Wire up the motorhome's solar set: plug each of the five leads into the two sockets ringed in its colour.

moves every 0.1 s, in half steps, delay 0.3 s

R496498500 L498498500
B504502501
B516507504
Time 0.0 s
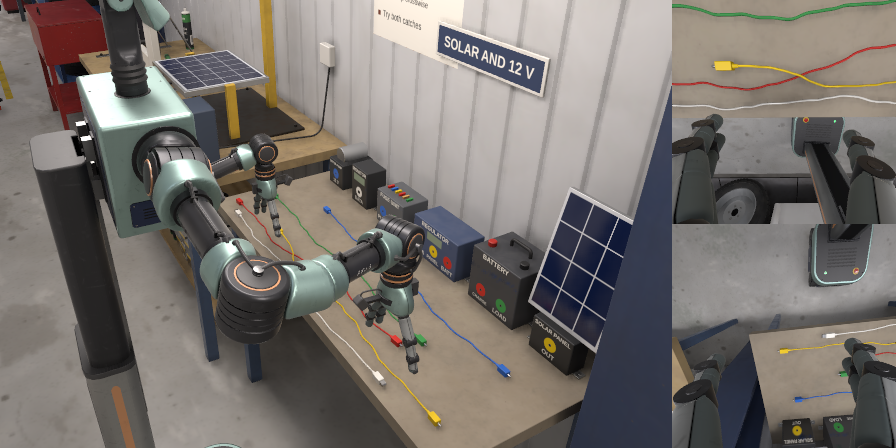C531 R523705480500600500456500590126t500425646i512574647m488574647e465636426 L444743655500600500544500410126t500575645i512426647m488426647e372700625

B530513508
B542518511
B549521513
B549522513
B542519511
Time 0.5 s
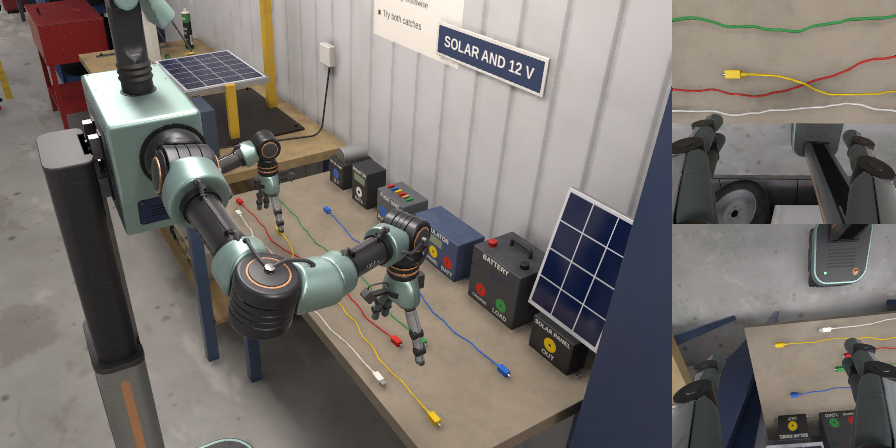C531 R528705488501600501455500589126t500425646i512574647m488574647e471637432 L447741662500600501545500411126t500575645i512426647m488426647e376700630

B531514508
L485490487 B517507505
hold
hold
hold
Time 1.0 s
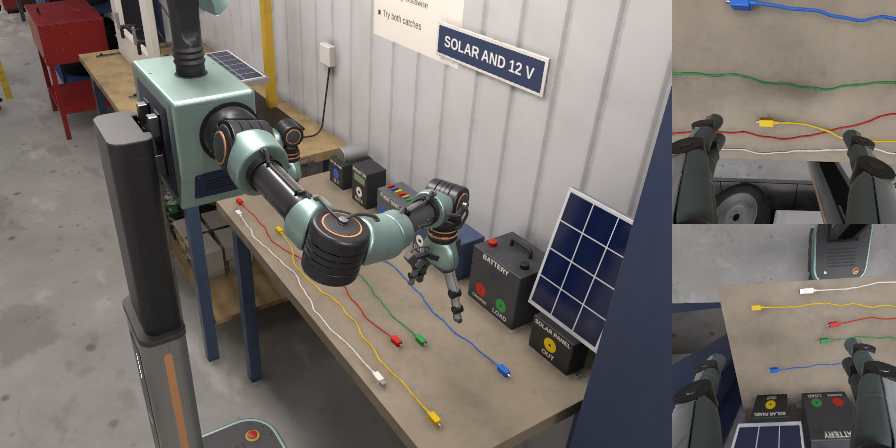C531 R549705517499600499451500587126t500425646i512574647m488574647e492637456 L460743686500600499549500413126t500575645i512426647m488426647e388700650

R500498496
hold
hold
hold
hold
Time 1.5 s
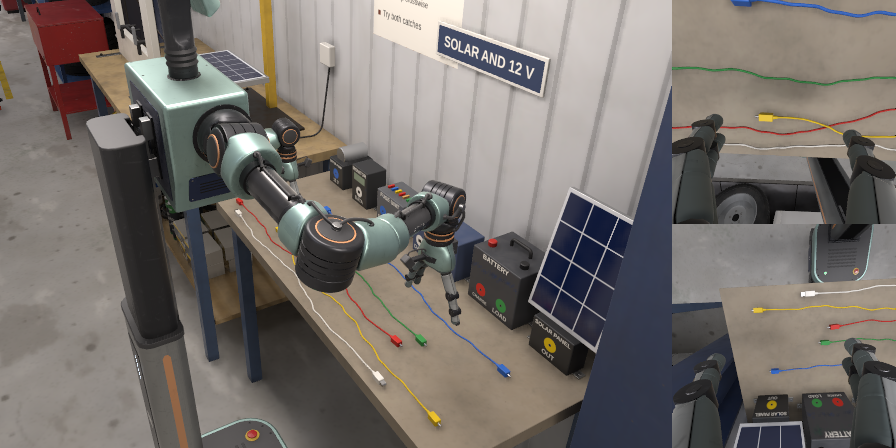C531 R547705513500600500451500587126t500425646i512574647m488574647e493637456 L458742684500600500549500413126t500575645i512426647m488426647e389700650

hold
hold
R502500498500506500500t500508500i500492500m500492500 L502496506500506500500t500492500i500509500m500509500
R510504500502512498500t500512500i500488500m500488500 L508496512500512500500t500488500i500512500m500512500
R514506501502518498500t500511500i500489500m500489500 L513492516500518502500t500489500i500511500m500511500
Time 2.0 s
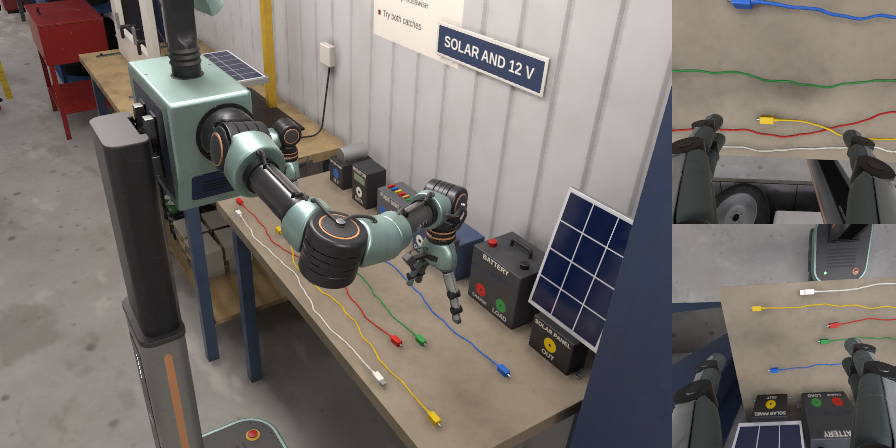C531 R547705514500600500451500587126t500425646i512574647m488574647e493636457 L459742684500600500549500413126t500575645i512426647m488426647e389700651

R516508499502522498500t500509499i500490499m500490499 L513490518500522502500t500491499i500511499m500511499
R520510501502524496500t500507500i500489500m500489500 L513488518500526500500t500493500i500511500m500511500
R524510499502528496500t500506500i500489500m500489500 L515488521500528500500t500494500i500511500m500511500
R524510501502528498500t500506500i500488500m500488500 L515488521500528502500t500494500i500512500m500512500
R524510503502528498500t500507500i500489500m500489500 L515488521502528502500t500493500i500512500m500512500
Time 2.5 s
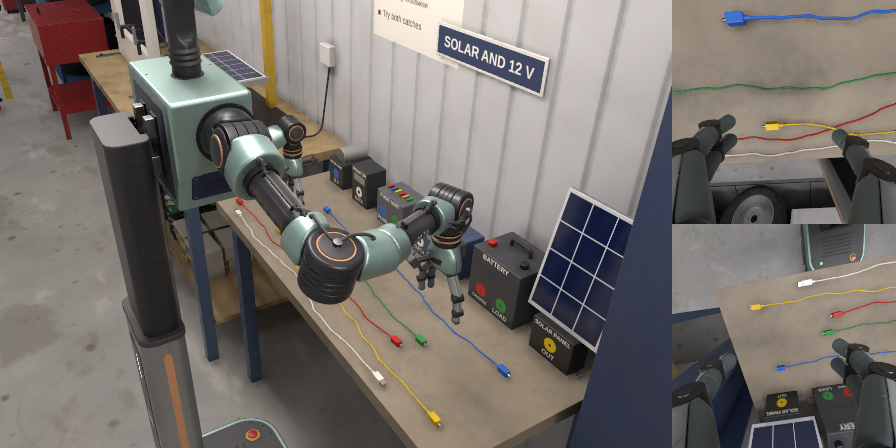C531 R551707514501600502465499594103t500439646i512559647m488559647e492645458 L462741688499600500535501406102t500561646i512441647m488441647e393699653

R526512505502528498500t500507500i500489500m500489500 L517488521502528502500t500493500i500512500m500512500
R526512505500528498500t500508500i500488500m500488500 L515488521500528502500t500492500i500512500m500512500
R526512507500528498500t500508500i500488500m500488500 L515486521500528500500t500491500i500512500m500512500
R526510507500528498500t500509500i500488500m500488500 L515488521500528500500t500491500i500512500m500512500
R526510509500528498500t500509500i500488500m500488500 L515488521500528502500t500491500i500512500m500512500
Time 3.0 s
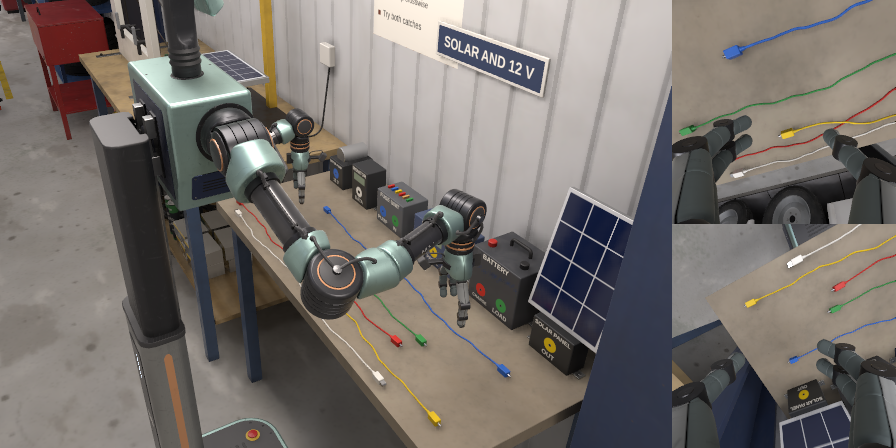C531 R559711515504600503491497600077t500449646i512543647m488543647e493660466 L467738694497600501509502400076t500552646i512458647m488458647e399698656

R526512509500528498500t500509500i500488500m500488500 L515488521502528502500t500491500i500511500m500511500
R526512511500528498500t500511500i500494500m500494500 L517488521502528500500t500488500i500505500m500505500
R528512511500528498500t500512500i500495500m500495500 L517488521500528500500t500488500i500505500m500505500
R528510511498528498500t500512500 L515486521500528502500t500488500
R529510513498528498500t500504499i500495499m500495499 L515486521502528502500t500496499i500505499m500505499
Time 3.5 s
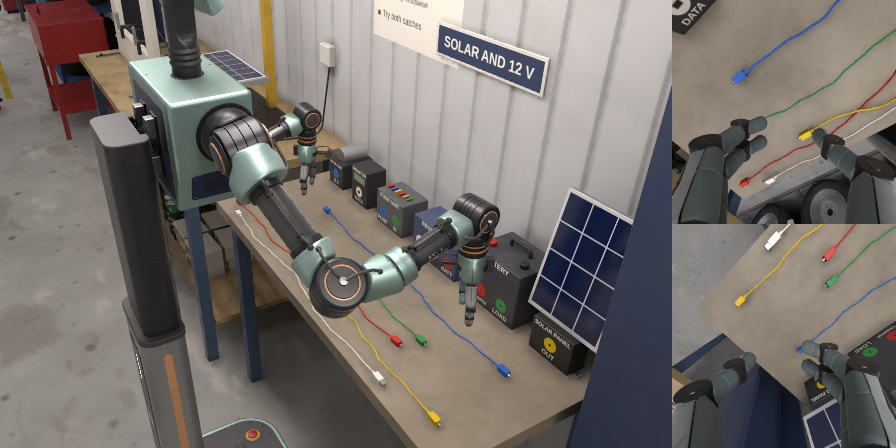C531 R567715517505600502518497598047t500461646i512525647m488525647e495671477 L472735700496600503482502402046t500538646i512475647m488475647e406695660

R529510513500528500500t500518494i500485495m500485495 L515488521500528502500t500482494i500515495m500515495
R527510513498528500500t500504499i500497499m500497499 L515488521500528502500t500496499i500502499m500502499
R529510513498528498500t500516495i500490497m500490497 L517486521502528500500t500485495i500509497m500509497
R527510513498528498500t500496502i500507502m500507502 L515488519500528500500t500504503i500492503m500492503
R527510515498528498500t500496502 L515486521500528502500
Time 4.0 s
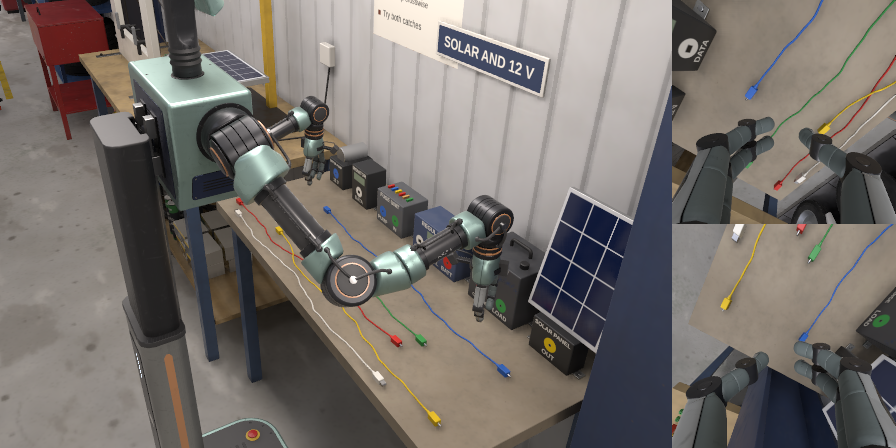C531 R576718520505600500543498590019t500479643i512515645m488515645e500677490 L477732706495600504456501410019t500521643i512485645m488485645e412692663

R527510515498528498500 L515488521502528502500
R529508515498528498500i500504501m500504501 L517488521502528500500
R527508515498528500500 L517488521500528500500i500499500m500499500
R525508517498528500500 L515486519500528502500
R525508517498528498500 L515486519500528502500
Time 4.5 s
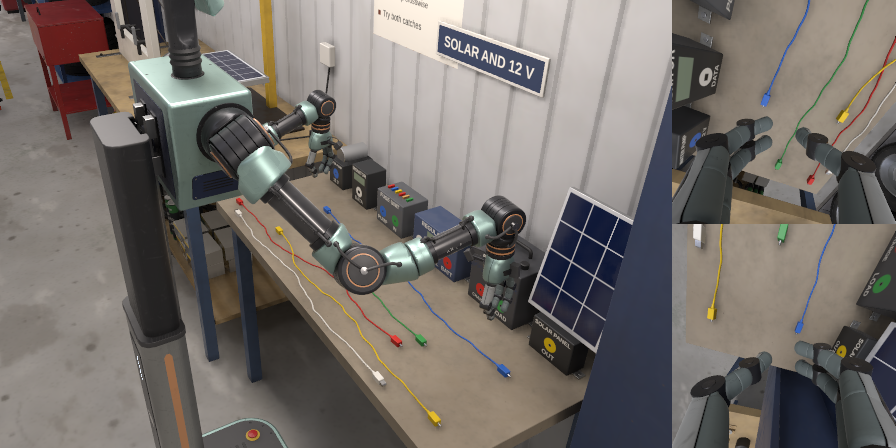C531 R584722524505600497566499575025t500478645i512520646m488520646e505678502 L482729712495600506434501425025t500522646i512479647m488479647e419689666

R521508513498524498500 L513488518500524500500
R516506511498520498500 L511490516502522500500
R512504508498516498500 L509492514502518502500
R508502506500512498500 L504492508500514502500
R504500504500508498500 L502494504
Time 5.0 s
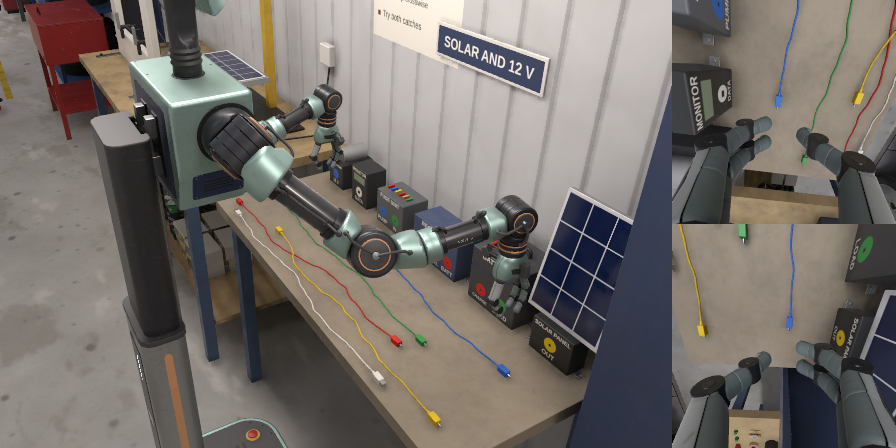C531 R592725528504600494582500557026t500477645i512521646m488521646e511675513 L487726717496600507417500444026t500522646i512479647m488479647e424684668

hold
R496496500500500500500
R496496498
hold
hold
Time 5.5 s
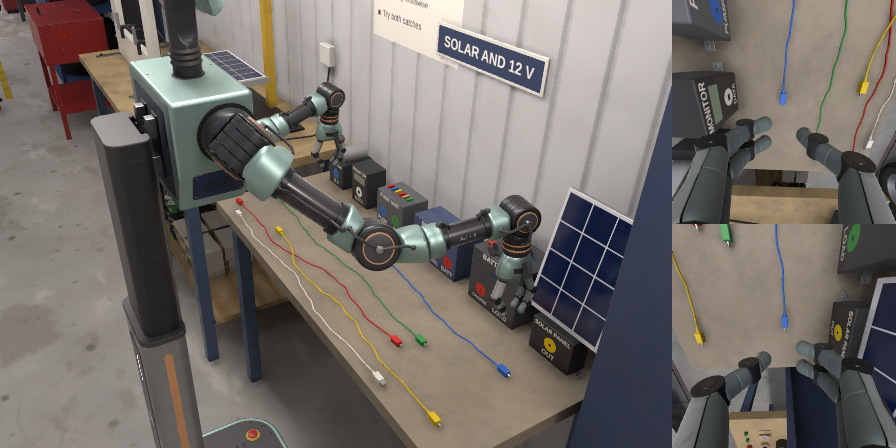C531 R594725530505600493586500550026t500477645i512521646m488521646e513673517 L488725719495600507413500451026t500522646i512479647m488479647e426682669

L496498498
R496496498
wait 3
R496498500
R496506500e502506504 L496506498e502506500
R496518500e502518504 L496518498e502520500
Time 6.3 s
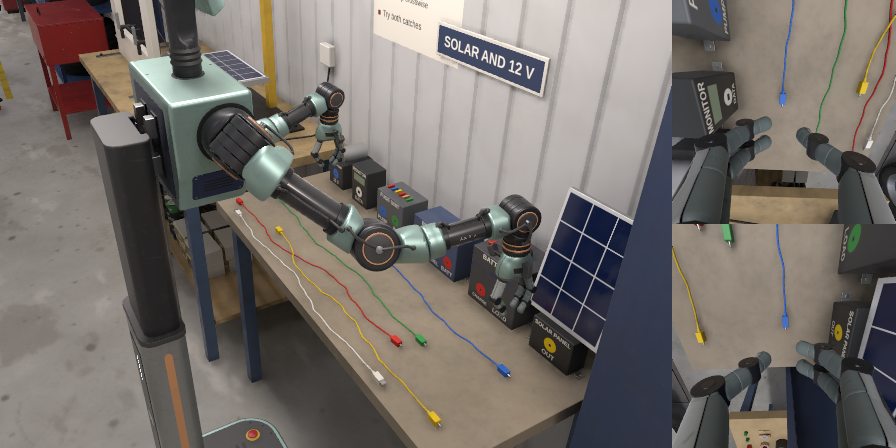C531 R594725530505600493586500551026t500477645i512521646m488521646e513673516 L488725719496600507413500451026t500522646i512479647m488479647e426682669

R496532500e502532506 L498532500e504532500
R498544500e502540506 L498544500e504540500
R498552500e502542506 L498552500e502544498
R498546500e502540506 L498548500e502542500
R496542498e502540504 L498544498e504542500
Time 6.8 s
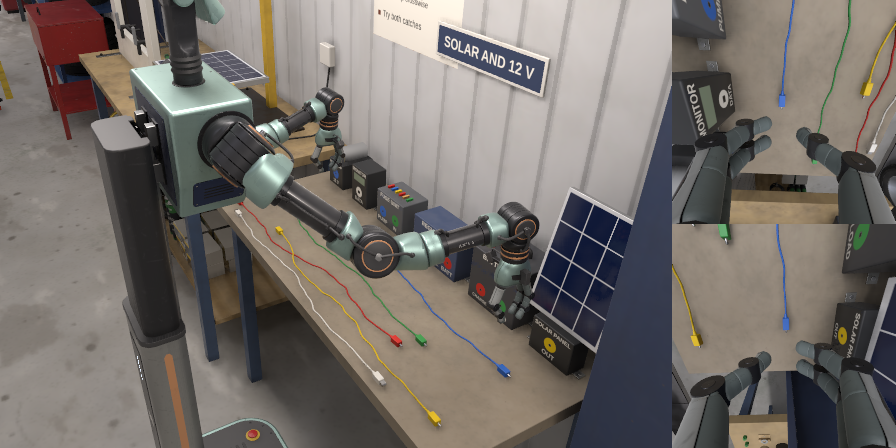C531 R593731530504600493586500551026t500477645i512521646m488521646e513677516 L488731719496600507413500451026t500522646i512479647m488479647e426687669

R498536498e502538504 L498536498e504538500
R496538498e502538504 L498538498e504540500
R498538500e502538506 L498540500e504540500
R498540500e502538506 L498540500e502540500
R498540500e502538506 L498540500e502540500
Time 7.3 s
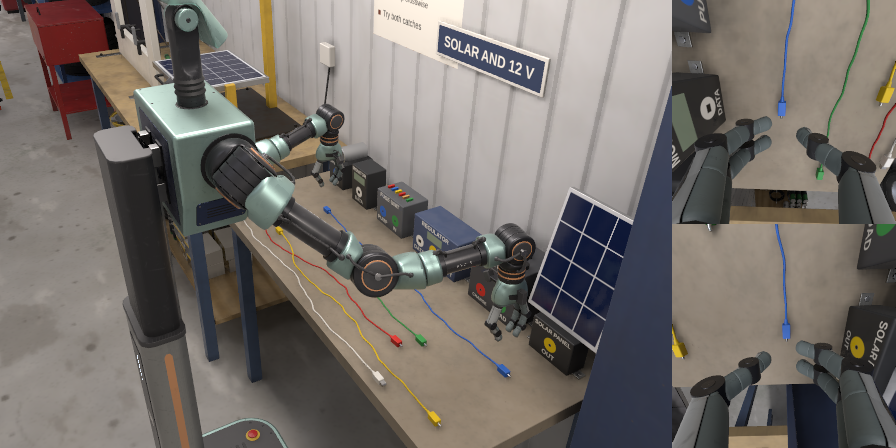C531 R594744530504600493586500551026t500477645i512521646m488521646e513689516 L488744719496600507413500451026t500522646i512479647m488479647e426699669

R496534500e502538504 L498534500e502538502
R496524500e504538502 L496526500e504538502
R498510498
L498500498
hold
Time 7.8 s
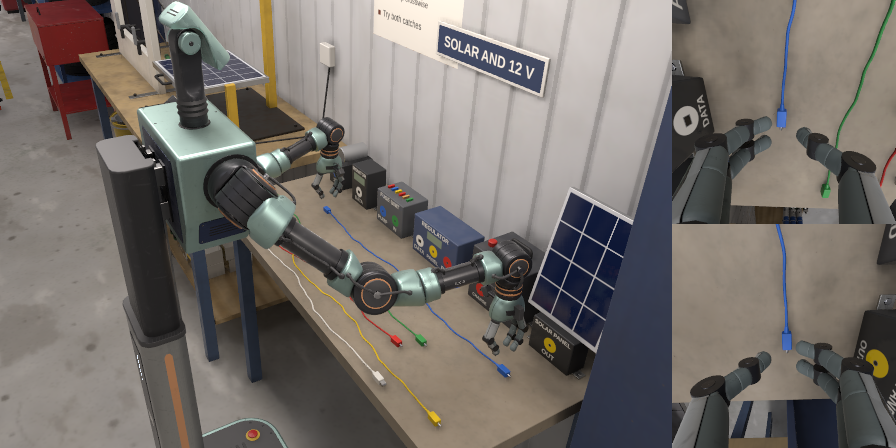C531 R594755530504600493586500551026t500477645i512521646m488521646e513701516 L488755719496600507413500451026t500522646i512479647m488479647e426710669

hold
hold
R498514502 L498516502
R498530504500502500500 L500532504
R500542504 L500542502
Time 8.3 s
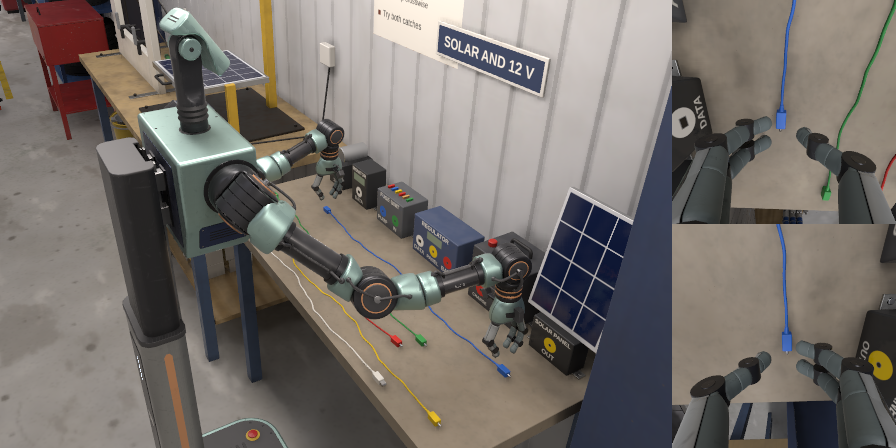C531 R594755529505600493586500551026t500477645i512521646m488521646e513703516 L488755719496600508413500451026t500522646i512479647m488479647e426713669

R500546504500502500500 L500546502
R500544502 L500544502
R498534500t500503500i500497500m500497500 L498534502t500495500i500505500m500505500
R498524500t500504500i500496500m500496500 L498524500502502498500
R496518498t500504500i500496500m500496500 L496518498t500494500i500505500m500505500
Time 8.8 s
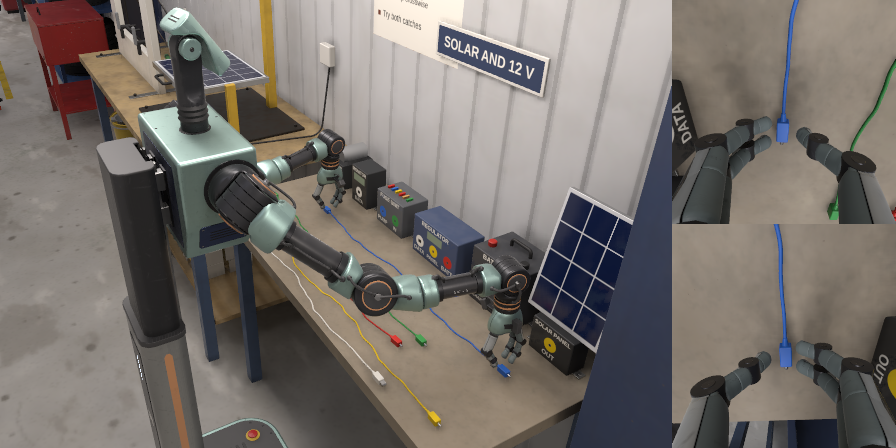C531 R594766530504600493587500549026t500477645i512521646m488521646e513703519 L488766719495600507413499451026t500522646i512479647m488479647e426714668

Rt500504500i500496500m500496500 L498508500t500494500i500506500m500506500
Rt500504500i500497500m500496500 Lt500495500i500505500m500505500
Rt500504500m500496500 Lt500494500i500505500m500506500
Rt500504500i500496500m500496500 L496504498t500500499i500505500m500500499
Rt500504500i500497501m500498500 Li500505500m500500499
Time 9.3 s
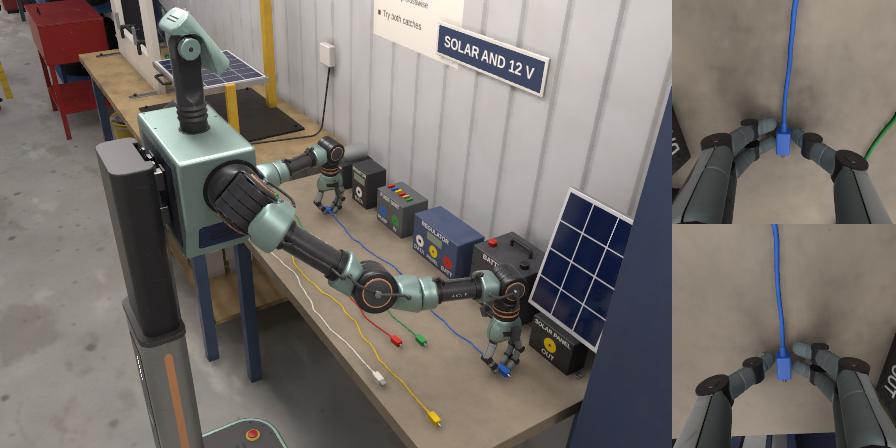C531 R595770531505600493587499549018t500482645i512517646m488517646e514703521 L488770720497600508413501451014t500516646i512484647m488485647e426714668

R496506498t500499500i500497501m500501500 Lt500494498i500503499m500506498
Ri500497501 Lt500483493i500509496m500514495
Ri500496501 Lt500474488i500515493m500521492
Ri500496501 Lt500473485i500519491m500523490
Ri500496500
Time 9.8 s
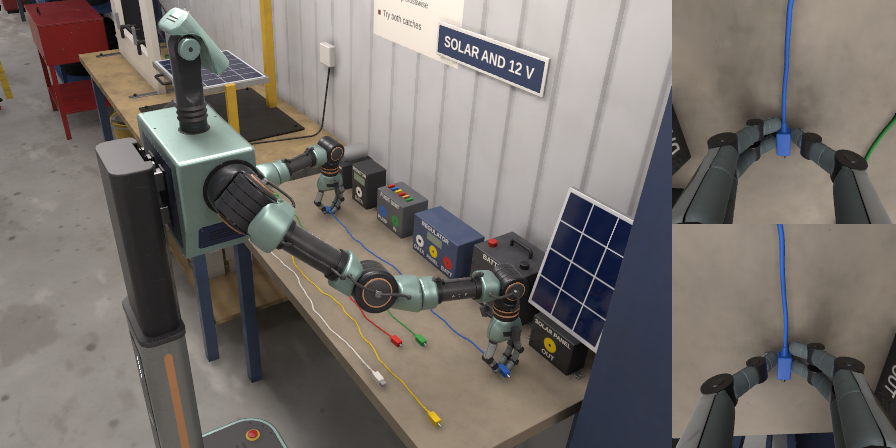C531 R595770531505600493587499549013t500484645i512513646m488515647e514703521 L488771720497600508413501451010t500514646i512489646m488486647e426714668

Ri500495500
Ri500495500 Lt500475486
Ri500498500
Rt500510497i500495498m500493498
Rt500519491i500488494m500485494
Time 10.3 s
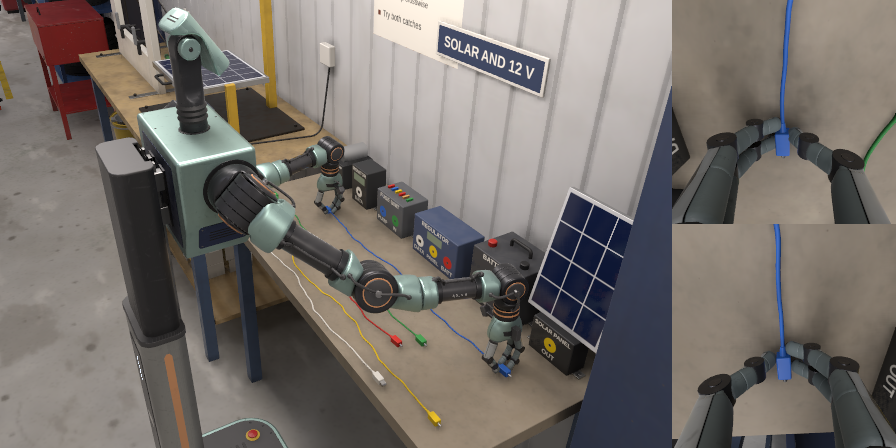C531 R595770531505600493587499549012t500483645i512510646m488516647e514703521 L488771720497600508413501451007t500512645i512489646m488486647e426714667

R492504496t500526487i500482491m500480491 L498500498
R492492498498498502500i500481491m500480491 L498486496500502502500
R492474502498494500500 L500468494500506500500
R492450508500488500500 L504446490500514500500
R488436510502482500500 L503434486498522500500
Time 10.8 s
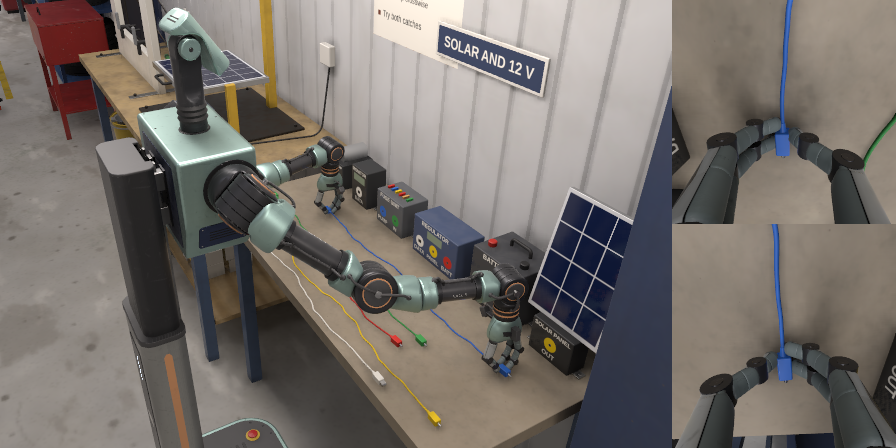C531 R594770531504600493587500549008t500486644i512508646m488514646e514703521 L488770719496600508413501452007t500512645i512489646m488486647e426714667

R489438516502476500500 L505438486498528498500
R489450518500470500500 L508454488500532498500
R491462520502466500500 L510470490500536498500
R493478520502466500500 L510480492500536500500
R493486518502468500500 L508486492500536500500
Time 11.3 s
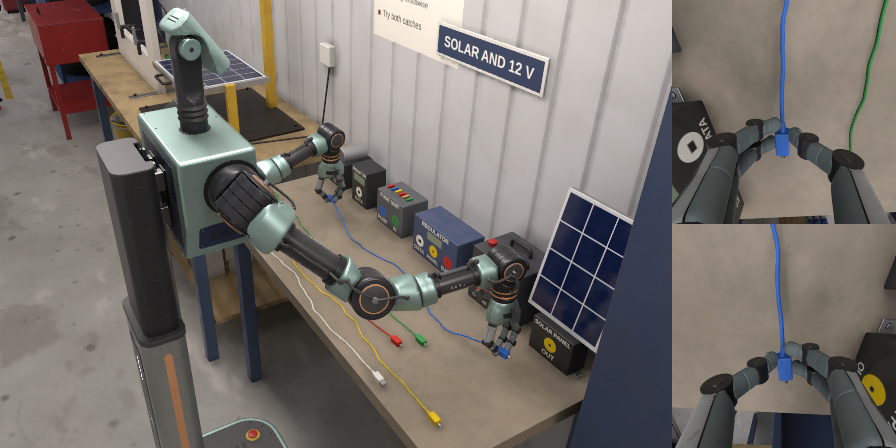C531 R592757534506600494578499563007t500486644i512508646m488514646e512705518 L490757716499600508405501469007t500512645i512489646m488486647e426714668

R491490518502468500500 L508492490498536498500
R491494518502466500500 L506496490498536498500
R493496518502466500500 L506496492500534498500
R493498518502466498500 L508498492500536498500
R493498518502468498500 L508498492500536498500
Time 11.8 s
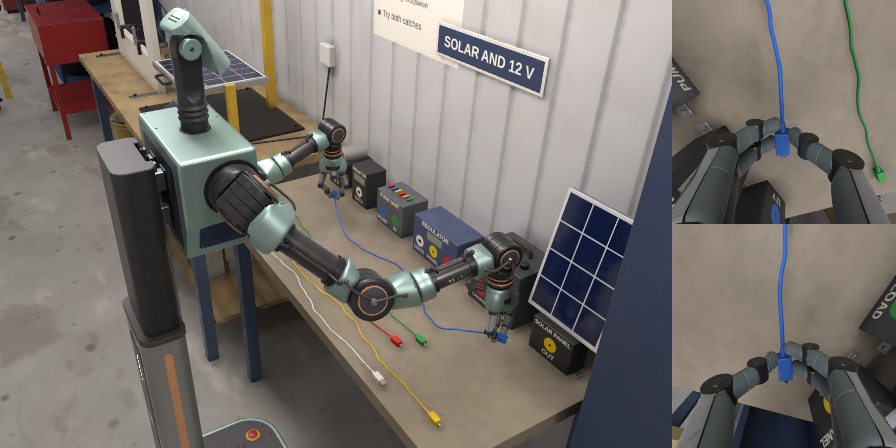C531 R591752539507600498554498584007t500486644i512508646m488514646e511706518 L493753714502600507400502503007t500512645i512489646m488486647e427714667

R493498518502468500500 L508498492500536498500
R491496520502466500500 L508498492500534498500
R485498529502466500500 L511500484500536498500
R478498541502468498500 L515498475500536498500
R468498551502466498500 L517498467500536498500
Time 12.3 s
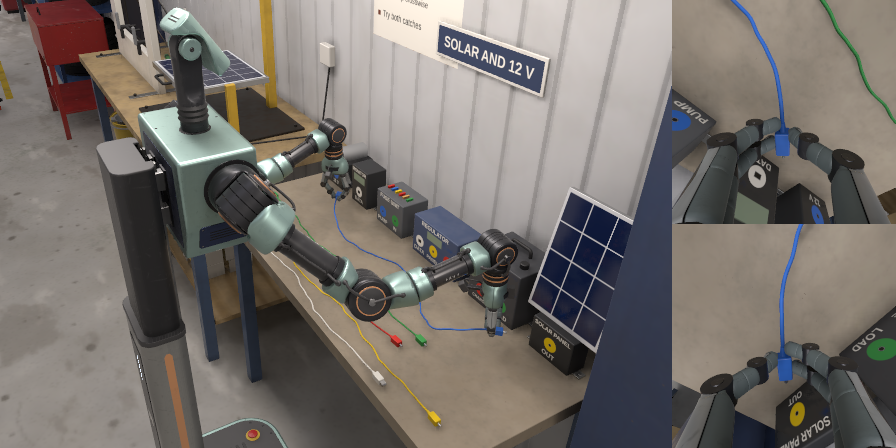C531 R590752545508600502525496597007t500486644i512508646m488514646e510707519 L496752712506600506407504536007t500512645i512489646m488486647e427714666

R462498558502466500500 L518498461500534498500
R462498562502468500500 L520498457500534500500
R462498562502468500500 L522498457500536500500
R462498562502466500500 L522498457500536498500
R462498560502466500500 L522498457498536498500
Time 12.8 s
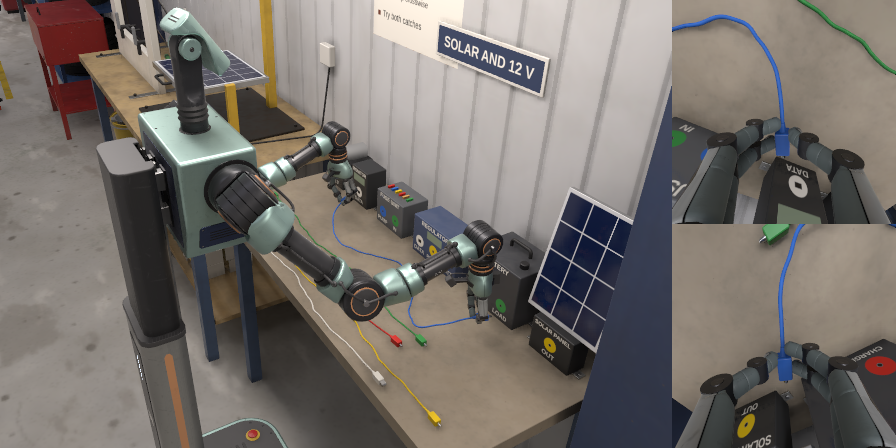C531 R583752558507600506493494600007t500486644i512508646m488514646e506711524 L501752704509600503424505565007t500512645i512489646m488486647e430716662

R466498555502470500500 L518498461498532498500
R470498549502474500500 L517498465500528498500
R477496537500480500500 L513498473500522498500
R483498525500486500500 L509498482500516500500
R490498512 L504498490
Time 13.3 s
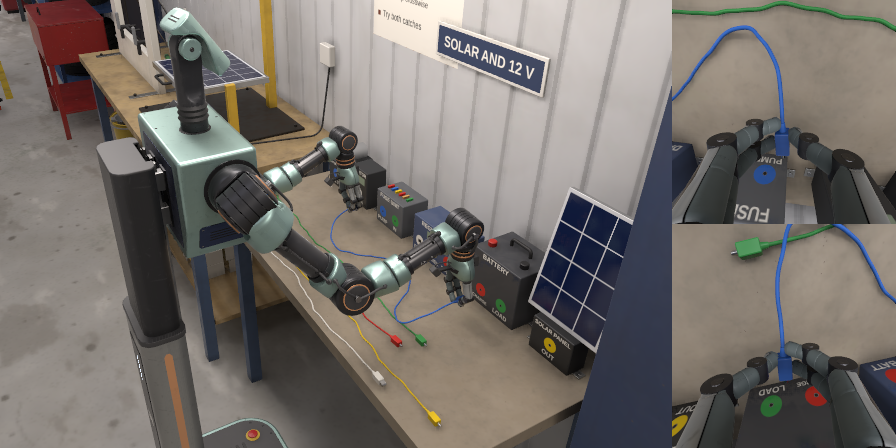C531 R574752574505599510463493593007t500486644i512508646m488514646e501715534 L507752693511599499449506586007t500512645i512489646m488486647e434716655

L500498496500502500500
hold
hold
hold
B501505500
B502515500
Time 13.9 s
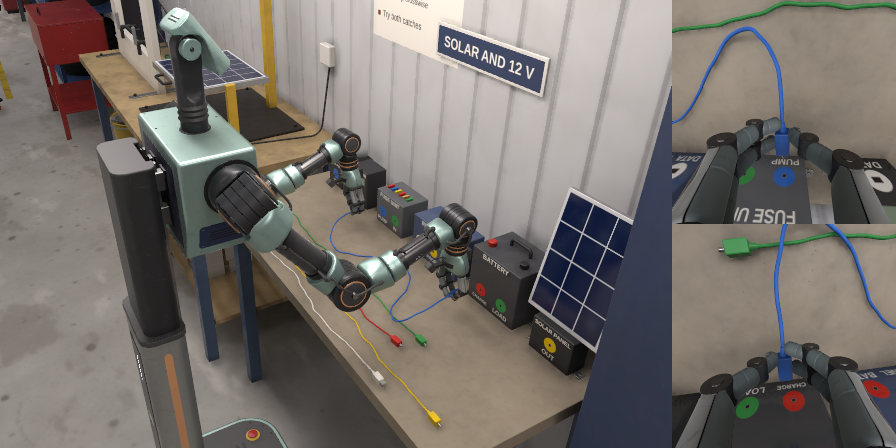C531 R571752579504599510456493589007t500486644i512508646m488514646e499715538 L509752689511599498458506591007t500512645i512489646m488486647e436716652

B503526500
B504535500
R492494510 B505543500
B507551500
B508558500
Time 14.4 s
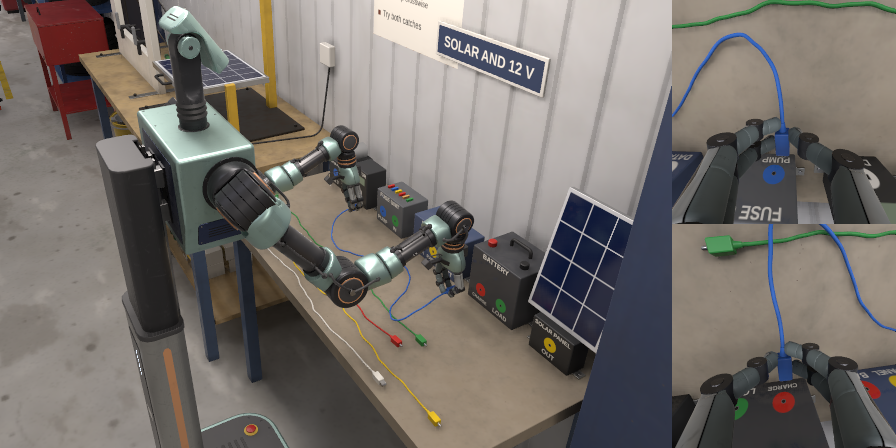C531 R569753585504599511456492589007t500486644i512508646m488514646e497715544 L507752696511599499458506590007t500512645i512489646m488486647e434716658

B508562500
B508566500
R494496502500500498500 B508566500
B508566501
B508565501
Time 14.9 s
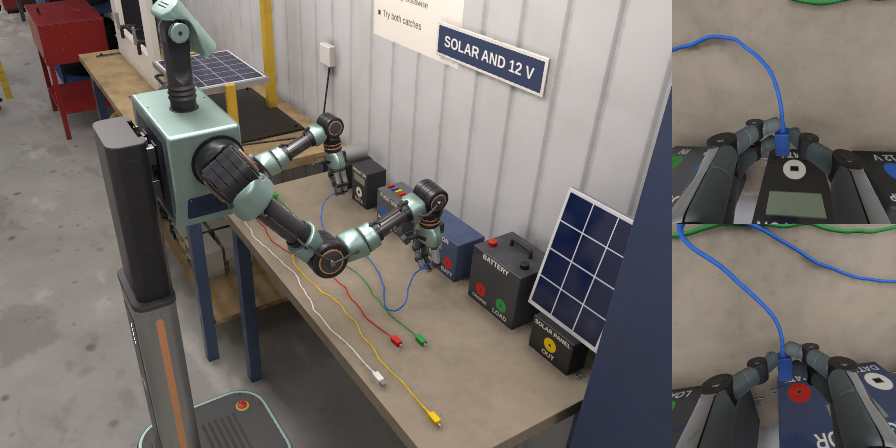C531 R557753614504599510456493589007t500486644i512508646m488514646e486715571 L495752725511599498458506590007t500512645i512489646m488486647e423716685

B507560500
B507556500
B506550500
B505541500
B504532500
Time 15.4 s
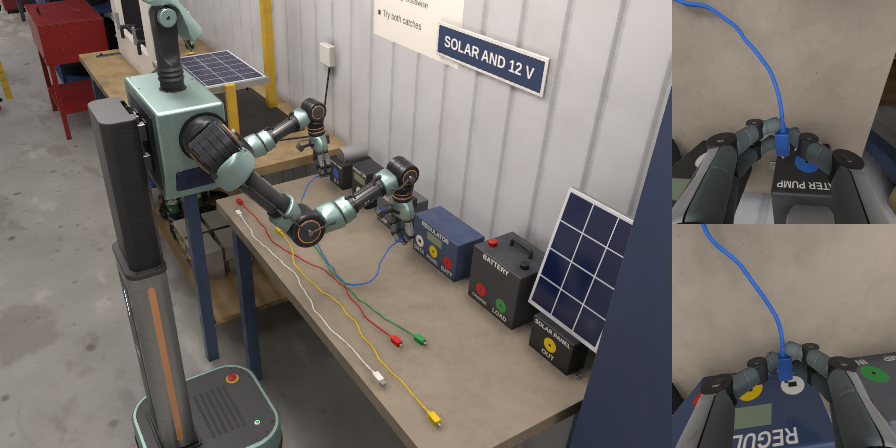C531 R543752648505599510456493589007t500486644i512508646m488514646e473716604 L481753758511599498458507590007t500512645i512489646m488486647e409716718

B503523500
R502500492 B502512500
hold
hold
hold
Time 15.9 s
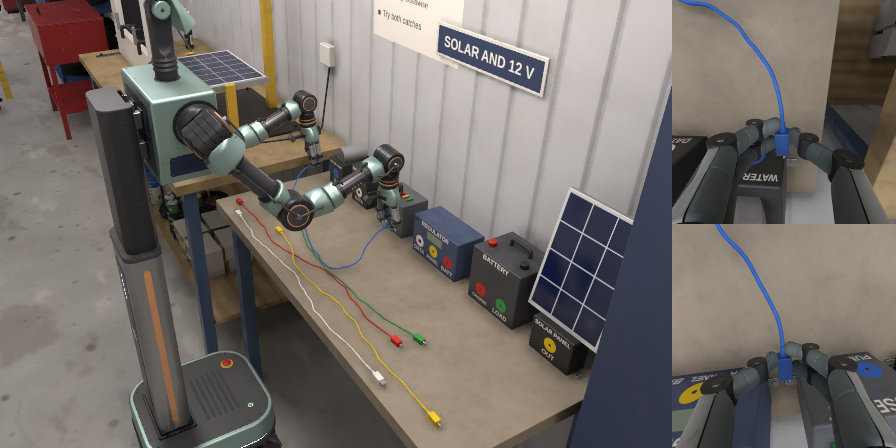C531 R536752665505599510456493589007t500486644i512508646m488514646e465716623 L474753775511599498458507590007t500512645i512489646m488486647e401716737

hold
hold
hold
hold
hold
